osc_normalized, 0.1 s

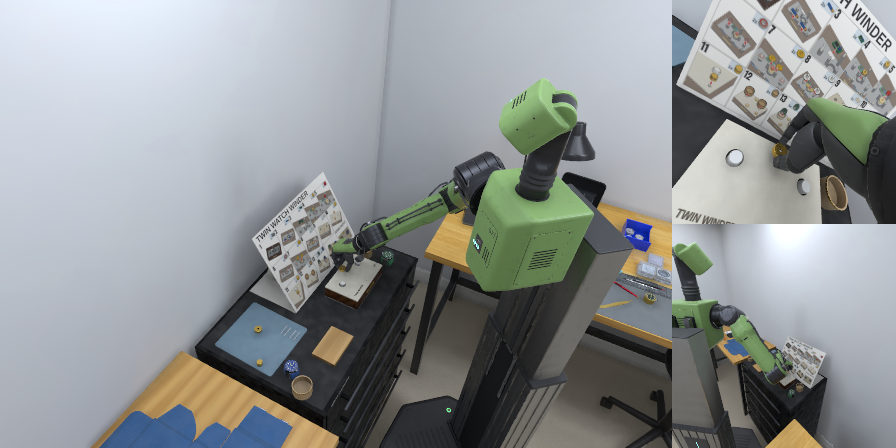R 340 -431 949, 1 -3 -100, 67 -74 2, 10, tips 13 28 125, 17 61 126, 7 45 69, -10 42 62. Base. Camera 637 688 2147, -18 -73 -66, -97 22 2

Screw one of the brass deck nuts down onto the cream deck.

[0.000, 0.000, 0.000, 0.000, 0.000, 0.000, 0.72, 0.002, -0.014, 0.000, 0.000, 0.019, 0.000, 0.000, 0.000, 0.000, 0.000, 0.000, 0.000, 0.000, 0.000, 0.000]
